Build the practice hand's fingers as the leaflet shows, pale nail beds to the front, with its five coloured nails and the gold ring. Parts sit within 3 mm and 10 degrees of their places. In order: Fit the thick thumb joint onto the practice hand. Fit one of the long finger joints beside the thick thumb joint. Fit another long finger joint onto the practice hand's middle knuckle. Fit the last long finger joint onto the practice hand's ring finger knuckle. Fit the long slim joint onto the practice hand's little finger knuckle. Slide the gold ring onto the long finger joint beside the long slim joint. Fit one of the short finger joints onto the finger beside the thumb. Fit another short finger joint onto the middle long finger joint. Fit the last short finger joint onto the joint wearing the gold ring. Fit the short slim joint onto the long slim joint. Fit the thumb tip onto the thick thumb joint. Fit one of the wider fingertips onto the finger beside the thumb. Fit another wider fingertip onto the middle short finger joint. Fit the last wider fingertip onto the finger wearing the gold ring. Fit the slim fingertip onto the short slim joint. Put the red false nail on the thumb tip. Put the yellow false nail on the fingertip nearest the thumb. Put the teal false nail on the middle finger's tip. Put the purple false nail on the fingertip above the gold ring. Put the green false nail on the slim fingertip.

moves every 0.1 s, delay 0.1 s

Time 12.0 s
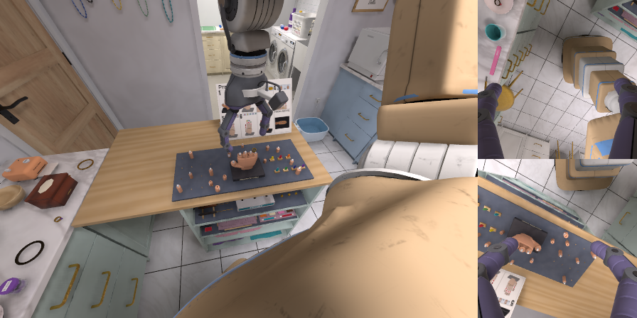C548 R506564324501600497419499442079t500449646i500544647e561487329 L395549236500600500576500565126t500575646i500426647e399482181 E460548

R526524516499505499500t500508500i500488500
R526524516499505499500t500508500i500489500
R526524515500505499500t500508500i500495500
R526525515500505499500t500511500i500496500
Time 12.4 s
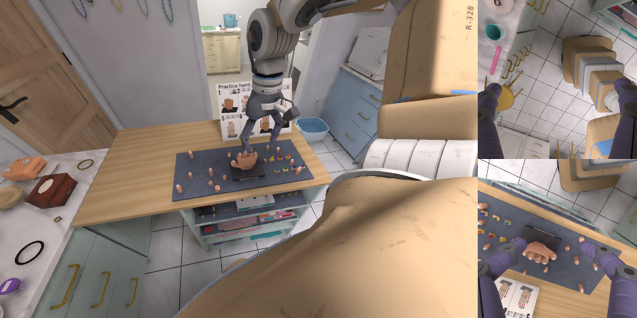C548 R516575331502600496414499448055t500459646i500530647e570496334 L395549236500600500576500565126t500575646i500426647e399482181 E460548

R526526516499505499500t500512500e517519507
R526525516499506499500t500505499i500489498 L501499499
R526525516500506499500t500504500i500499500
R525525515500505499500i500501500
